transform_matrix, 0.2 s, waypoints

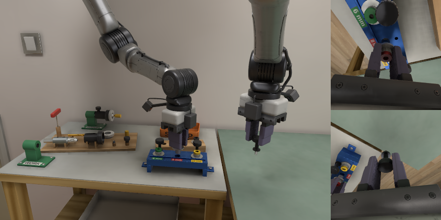R 541 -103 144, 0 0 -100, 49 -87 0, 24. L 363 5 89, 0 0 -100, 71 71 0, 18. Base. Camera 246 -599 385, 12 94 -31, 99 -13 0
right matrix: 0.869 0.495 0.002 0.541 0.495 -0.869 -0.001 -0.103 0.001 0.002 -1.000 0.144; gripper: 0.024
left matrix: -0.706 0.708 -0.002 0.363 0.708 0.706 0.000 0.005 0.001 -0.002 -1.000 0.089; gripper: 0.018
base: 0.000 0.000 0.000

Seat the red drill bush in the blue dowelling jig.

right gripper: 0.014
left matrix: -0.706 0.708 -0.002 0.363 0.708 0.706 0.001 0.005 0.002 -0.001 -1.000 0.087; gripper: 0.009
